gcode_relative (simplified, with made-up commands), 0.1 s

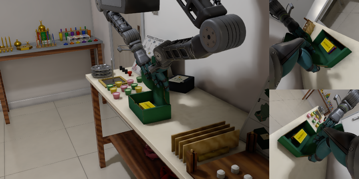R 106 -71 968, 32 1 -95, -5 100 -1, 53, tips 14 12 124, 21 80 125, 4 80 125, -12 80 121. L 119 122 966, 32 -3 -95, 14 99 2, 53, tips 14 -13 124, 21 -80 125, 4 -81 126, -12 -78 122. Base. Camera -488 -1181 1427, 35 87 -35, 92 -40 -5

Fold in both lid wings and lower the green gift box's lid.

T1 G91 G1 X0.0 Y0.0 Z0.0 A-0.1 B0.0 C-0.4 S50.3
T2 G91 G1 X-0.6 Y-0.4 Z0.5 A-0.2 B-0.1 C0.4 S51.0
